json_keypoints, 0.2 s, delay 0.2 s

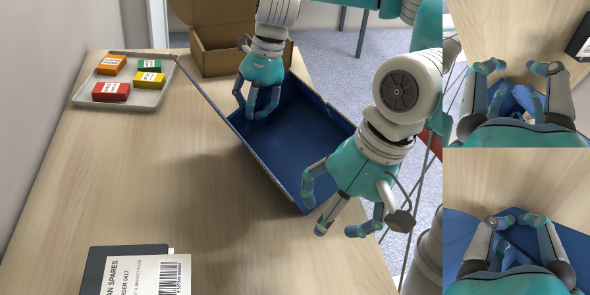R 461 -181 72, 18 4 -98, -83 54 -13, 10, tips 0 -12 123, 12 0 122, 0 12 122, -12 0 123. L 461 178 141, 21 -16 -96, 75 66 5, 46, tips 0 30 123, 30 0 123, 0 -29 123, -30 0 123. Base. Camera 698 552 573, -18 -77 -61, -97 23 0
{"right": {"points": [438.8, -186.1, 189.4, 473.7, -189.5, 73.7, 448.3, -173.0, 69.6], "thumb": [0.0, -11.7, 123.0], "index": [12.2, 0.0, 122.1], "middle": [0.0, 12.2, 122.4], "ring": [-11.9, 0.0, 123.3]}, "left": {"points": [435.7, 197.4, 256.5, 485.6, 199.9, 142.5, 436.2, 156.3, 139.0], "thumb": [0.0, 30.0, 123.0], "index": [29.6, 0.0, 123.2], "middle": [0.0, -29.5, 123.4], "ring": [-30.0, 0.0, 123.2]}, "base": [0.0, 0.0, 0.000]}

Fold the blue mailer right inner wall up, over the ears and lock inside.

{"right": {"points": [422.3, -167.7, 174.9, 480.3, -171.1, 69.4, 466.2, -158.3, 63.2], "thumb": [0.0, 8.0, 110.4], "index": [-12.6, 0.0, 104.9], "middle": [0.0, -14.3, 104.2], "ring": [16.8, 0.0, 102.7]}, "left": {"points": [443.9, 249.8, 267.5, 473.7, 243.5, 148.7, 434.8, 211.2, 151.4], "thumb": [0.0, 25.5, 123.0], "index": [23.3, 0.0, 122.1], "middle": [0.0, -22.1, 122.3], "ring": [-23.7, 0.0, 122.1]}}
